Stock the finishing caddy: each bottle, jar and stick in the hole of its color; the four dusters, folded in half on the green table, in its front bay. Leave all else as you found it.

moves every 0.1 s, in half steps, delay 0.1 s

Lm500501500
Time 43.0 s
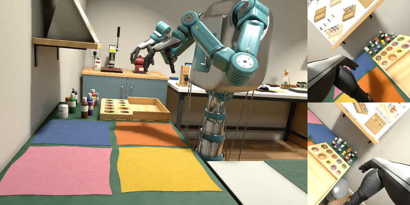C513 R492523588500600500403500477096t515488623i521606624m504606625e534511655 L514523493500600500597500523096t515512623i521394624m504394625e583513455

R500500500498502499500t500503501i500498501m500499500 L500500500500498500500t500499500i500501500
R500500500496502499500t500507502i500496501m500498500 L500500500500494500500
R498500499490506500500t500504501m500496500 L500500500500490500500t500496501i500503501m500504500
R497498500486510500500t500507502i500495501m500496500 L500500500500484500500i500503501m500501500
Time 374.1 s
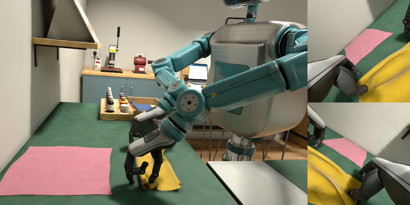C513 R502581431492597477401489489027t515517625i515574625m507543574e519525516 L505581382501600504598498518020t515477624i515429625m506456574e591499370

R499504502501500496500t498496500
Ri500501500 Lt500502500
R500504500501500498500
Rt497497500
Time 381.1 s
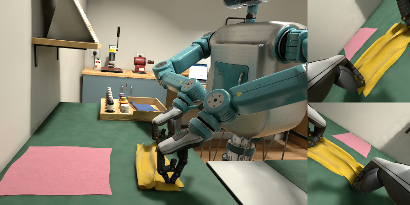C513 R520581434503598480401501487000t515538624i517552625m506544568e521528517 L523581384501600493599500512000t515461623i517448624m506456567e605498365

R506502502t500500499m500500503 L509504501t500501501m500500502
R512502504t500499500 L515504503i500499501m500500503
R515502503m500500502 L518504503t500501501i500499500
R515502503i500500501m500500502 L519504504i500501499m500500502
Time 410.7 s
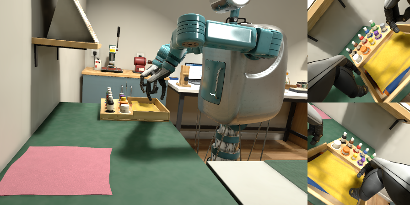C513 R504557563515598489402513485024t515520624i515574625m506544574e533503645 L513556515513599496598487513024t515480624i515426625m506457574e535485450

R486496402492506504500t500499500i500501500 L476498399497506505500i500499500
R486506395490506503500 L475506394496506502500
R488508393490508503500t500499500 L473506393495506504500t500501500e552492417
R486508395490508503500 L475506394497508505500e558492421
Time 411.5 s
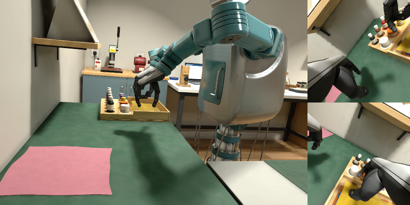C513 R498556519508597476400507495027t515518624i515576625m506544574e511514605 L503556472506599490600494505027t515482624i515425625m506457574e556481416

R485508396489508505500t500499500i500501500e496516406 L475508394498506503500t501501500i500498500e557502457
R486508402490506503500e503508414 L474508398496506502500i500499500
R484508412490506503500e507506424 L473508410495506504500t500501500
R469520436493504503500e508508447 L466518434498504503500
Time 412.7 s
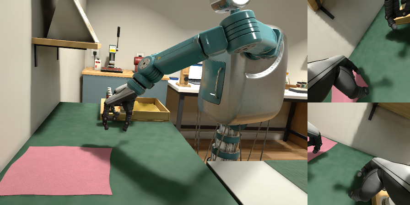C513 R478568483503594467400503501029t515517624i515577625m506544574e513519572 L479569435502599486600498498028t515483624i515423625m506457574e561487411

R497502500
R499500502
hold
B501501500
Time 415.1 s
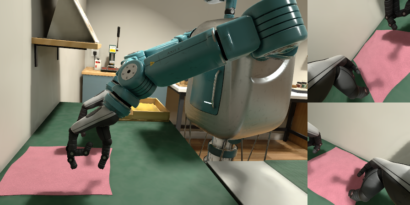C513 R465569420507594467401503487029t515517624i515577625m506544574e488519513 L473569373504599486599498513028t515483624i515423625m506457574e558488362

R470512498496500499500t500505500i500497500m500500499 L470512498497500500500
R461516497494502501500t500502500i500499500m500500501 L460514498497502500500
R453518496493502500500t500503500i500498500m500499500 L453518496497502500500t500496500i500504500
R453518496493502500500t500505500i500496500m500500498 L452518495t500499500i500501500
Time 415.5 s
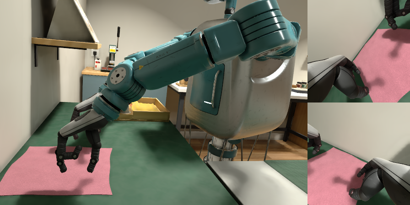C513 R458572419507593464401503488025t515519624i515575625m506544574e489520513 L466572372504599485599498512027t515482624i515424625m506457574e553490365

R455518498496502499500t500501500i500499500m499500500 L455518498497500500500t500496500i500504500
R462518498496500499500t500498500i500501500m500500501 L461516497497500500500t500501500i500499500
R473518496496500499500 L471518496
R482518497 L481518496
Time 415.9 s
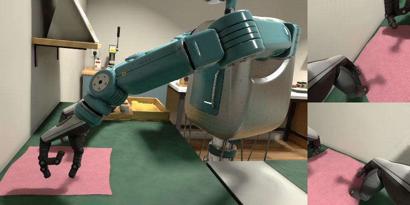C513 R449576419508592461401503488024t515520624i515574625m506543574e490521511 L457576371504599484599498512024t515480624i515426625m506457574e545495372

R490520497 L490520497
R494520498 L492520497
R496518499 L493518500
R496514499 L493514500
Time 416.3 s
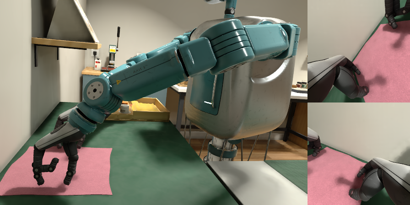C513 R447580418508591460401503488025t515519624i515575625m506543574e491522509 L455580371504599484599498512026t515482624i515425625m506457574e542499375

R496508499
hold
hold
hold
R500502500 L500502500498502499500
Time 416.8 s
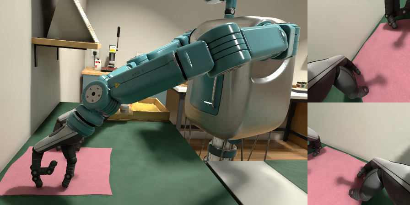C513 R447581418508591460401503488025t515519624i515575625m506543574e492523508 L454581371503599484599498512025t515482624i515425625m506457574e541500376

R501502498 L501504498
L501506498500500500500i499500500
R501504498i500500501 L501508498
Ri500500501
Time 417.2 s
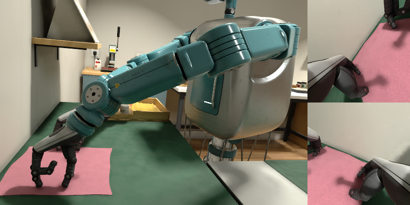C513 R447581418508591460401503488025t515519624i515575625m506543574e492523508 L454581371503599483599499511025t515482624i515426625m506457574e541501376

hold
hold
Ri500501500
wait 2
Rt500505500i500495500 Lt500495500i500504500
hold
R500504500i500495500 Li500505500
Rt500504500i500494499 Lt500496500i500505500
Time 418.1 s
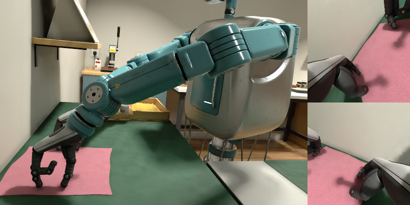C513 R446581418507591460401503488021t515522624i515573626m506543574e492523508 L454581371503599483599499511022t515478624i515426625m506457574e541501376

Ri500493499 Li500505500
Rt500503500i500494500 Lt500496500i500506500
Rt500503500i500495500 Lt500496500
Rt500503500i500494500 Li501507499
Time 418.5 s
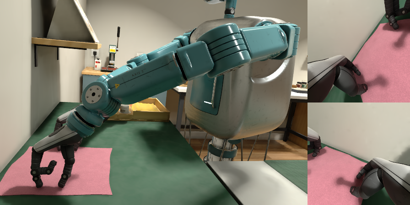C513 R446581418507591460401503488016t515526624i515570626m507543574e492523508 L454581371502599483599499511017t515475624i515428626m506457574e541501376

Rt500504500i500493499 Lt500496500i501508499
Rt500504500i500492499 L504506498
Rt500504500i501493499 Lt499497500
Rt500503500i501494500 Lt499497500i500507500
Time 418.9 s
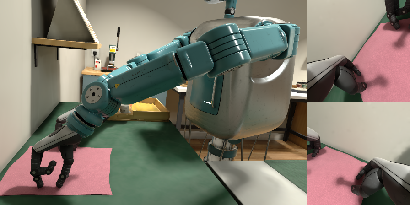C513 R446581418507591460401503488010t515530624i515565626m507543574e492523508 L454581371503599483599499511011t516470624i515430626m506457574e541501376

Rt500503500i501494500 Lt500497500
Rt500504500i501494500 Lt500496500i500508499
Ri501492499 Lt500496500i501510499
Rt500504500i501492499 Lt500496500
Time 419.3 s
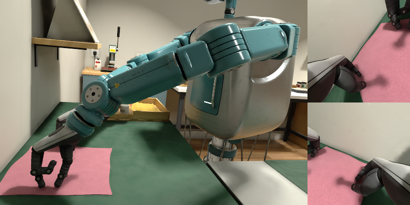C513 R446581418507591460401503488004t515534624i516562626m507543574e492523508 L454581371503599483599499511006t515466624i515433626m506457574e541501377

Rt500504500i501492499 Lt500496500i501509499
Rt499504500i500493499 Lt500496500i501509499
Rt499504500i500493499 Lt500496500i501509499
Rt500504500i501494499 Lt500496500i501510499
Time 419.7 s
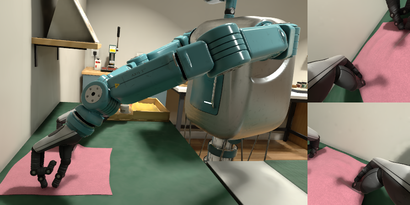C513 R446582418507591460401503488000t515538624i517554626m507543574e492523508 L454581370503599483599499511000t515462624i515439627m506457574e541501377

Rt500505500i501494498 Lt500496500i502510498
R498504499t500505500 Lt500495500i502510498
Rt500506500 L503508500i502509498
R501504498t500507499 Lt500495500i501508498
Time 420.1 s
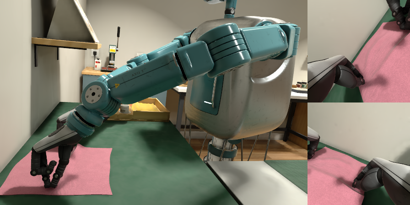C513 R446581418508591460401503488000t515540625i517550625m507543574e492523508 L454581370503598483599499511000t515458625i516445626m506457574e541501377

Rt500503498i500501500m500500499 Lt500495498i501509497
Rt500503498 Lt501487495i502515495m500500498
Rm499500500 L503508500t502478491i504523490m500500497
Rm500500501 L503508500t503477491i505524489m500500497
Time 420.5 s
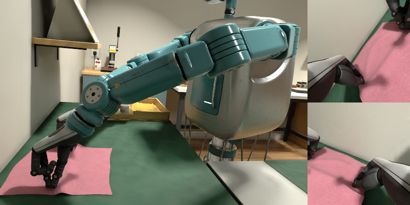C513 R447581418508591460401503488000t515540625i517551625m507543574e492523508 L454581370503598483599499511000t514457625i516447626m506457573e541501377

Rt500503499 Lm500500497
Lm500500497
Rt500502499 Lm500500497
Rt500503499 Lm500500497
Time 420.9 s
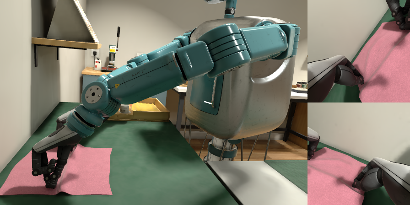C513 R447581418508591460401503488000t515540625i517551625m506543574e492523508 L454581370503599483599499511000t513456625i516448626m506456569e541501377

Lm500500497
Rt500504499i500499500m500500499 Lm500500497
Lm500500497
Rt501514494i502489495m500500498 Lm500499498
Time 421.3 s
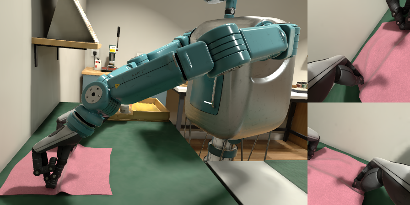C513 R447581418508591460401503488000t515540625i517551626m507543574e492523508 L454581370503599483599499511000t513456625i516448626m506456565e541501377

R500504500t502521491i504481491m500500497 Lm500499498
Ri504482492m500500497 Lm500499499
Rt501511496i502491497m500500497
Rt501503499i501499500m500500497
Rm500500497
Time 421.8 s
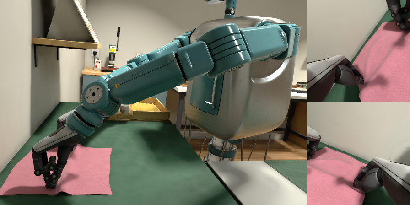C513 R447582418508591460401503488000t514541624i517551625m507544570e492523508 L454581370503599483599499511000t513456625i516448626m506455563e541501377

Rt501502498i501498499m500500497
Rt500505497i501496498m500500499
Rt501510497i502489495m500501498
Rt501515496i502485494
Rt502522493i503479490m500501498
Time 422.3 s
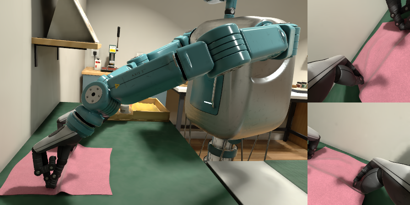C513 R447582418508591460401503488000t515541623i518551625m507544567e492523508 L454581370503599483599499511000t513456625i516448626m506455563e541501377

Rt502522492m500500498
Rt502522492m500500498
Rt504516493i502486494m500500497
Rt503508496i502495498
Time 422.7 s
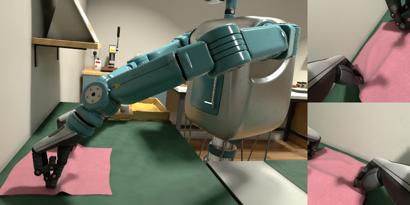C513 R447581417508591460401503488000t512542624i517549625m507545564e492523508 L454581370503599483599499511000t513456625i516448626m506455563e541501377

Rt502502498i501499500m500501499
Ri501499500m500500502
Rm500499504
Rt501504498i501496498m500499504
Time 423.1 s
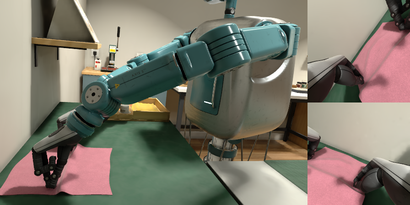C513 R447582418508591460401503488000t513541623i518552626m507545563e492523508 L454581370503599483599499511000t513456625i516448626m506455563e541501377

Rt502512495i502489495
Rt502514494i503487494m500500499
Rt501506498i500496499m500500497
Rt500500499i497502500
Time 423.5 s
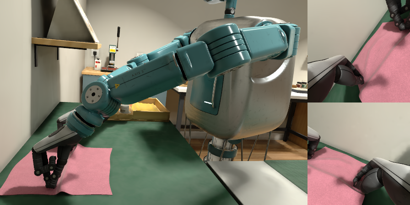C513 R447582418508591460401503488000t514543623i522549625m507544566e492523508 L454581370503599483599499511000t513456625i516448626m506455563e541501377

Rt502506499i497493497m500500501
Rt503514496i501483492
Rt504519494i502479490m500501500
hold
